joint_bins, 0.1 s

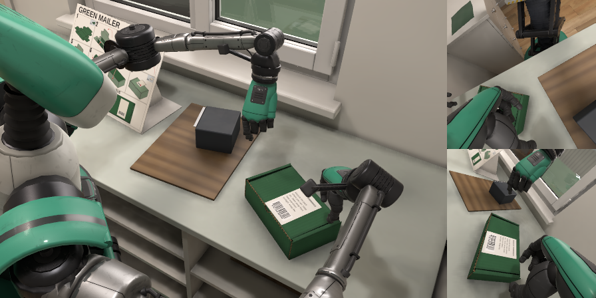R joints 100 52 -85 86 114 -63 -42, 578 -160 948, 2 5 -100, 33 94 5, 23, tips 15 20 125, 15 74 126, 7 43 75, -10 40 66, -21 39 60. L joints 102 29 -78 76 101 -101 -83, 551 126 972, 28 31 -91, 62 67 42, 40, tips 15 -9 125, 15 -84 126, 6 -43 74, -10 -40 66, -22 -39 59. Torso joints 199. Base. Camera 136 -596 1618, 31 68 -66, 91 -41 1

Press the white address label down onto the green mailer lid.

126 117 128 123 126 126 127 34 129 139 127 130 117 126 128 128 126 128 128 126 127 128 126 128 128 128 128 128 128 128 106 128 128 128 128 128 128 128 128 128 128 128 128 128 128 128 128 128 128 128
